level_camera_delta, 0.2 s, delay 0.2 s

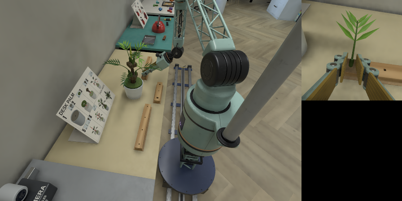R -37 797 1099, -74 66 12, 15 0 99, 23. Base. Camera 1583, 1 72 69, 100 -2 0

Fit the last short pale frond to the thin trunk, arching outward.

R500500500500500500477 B500500500
